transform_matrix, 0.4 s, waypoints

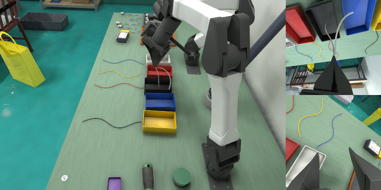R 309 -307 920, 63 3 -77, 55 -72 42, 75. L 266 -52 951, 44 -7 -89, 39 91 12, 0. Camera 299 598 1406, 2 -72 -69, -100 -4 2
right matrix: 0.542 0.554 0.632 0.309 0.697 -0.717 0.031 -0.307 0.471 0.424 -0.774 0.920; gripper: 0.075
left matrix: -0.805 0.394 0.443 0.266 0.406 0.911 -0.072 -0.052 -0.432 0.121 -0.894 0.951; gripper: 0.000

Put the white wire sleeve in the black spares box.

left matrix: -0.805 0.394 0.443 0.243 0.406 0.911 -0.072 -0.056 -0.432 0.121 -0.894 0.936
